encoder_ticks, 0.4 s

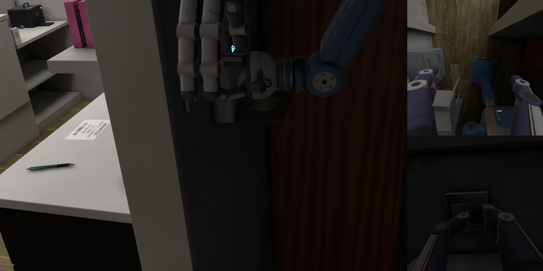R joints 142 -7 114 -4 64 7, 718 -167 145, 99 14 0, 0 0 100, 0, tips 0 -7 145, 12 4 147, -12 5 146. L joints 160 0 60 0 -99 90, 544 225 320, 0 0 -100, 0 -100 0, 126, tips 0 75 145, 12 -74 147, -12 -74 147. Torso joints 838. Camera 381 713 488, 33 -83 -45, -94 -32 -11
3664,1969,3348,2004,2773,2129,0,0,-7,145,12,4,147,-12,5,146,3866,2048,2728,2048,921,3072,126,0,75,145,12,-74,147,-12,-74,147,838

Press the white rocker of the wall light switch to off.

3661,1967,3339,2008,2768,2127,0,0,2,140,12,-4,142,-12,-4,142,3848,2048,2707,2048,914,3072,126,0,75,145,12,-74,147,-12,-74,147,837
